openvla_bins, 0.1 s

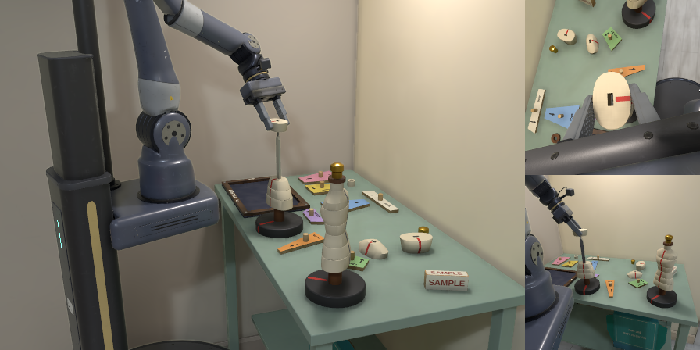R 38 -135 1489, 39 91 -16, -76 22 -61, 46. Base. Camera 638, -2 -95 -31

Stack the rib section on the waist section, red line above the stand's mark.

128 132 129 128 128 128 96 128 128 128
